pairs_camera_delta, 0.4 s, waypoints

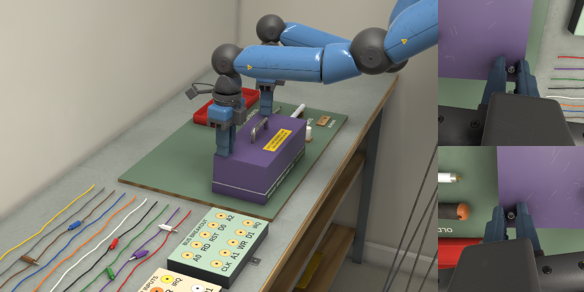R 127 -98 1854, -2 89 45, -22 43 -87, 16. L 15 7 1638, -2 89 46, -52 38 -76, 16. Base. Camera 873, 2 -89 -45

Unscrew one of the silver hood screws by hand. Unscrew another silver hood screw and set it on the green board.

R: position x=+1 y=+0 z=+1 rotation rx=-0.3 ry=+11.2 rz=+5.6 | L: position x=+0 y=-1 z=-1 rotation rx=-0.3 ry=+11.2 rz=+5.6 | base forward=+0 left=+0 turn_left=+0.0
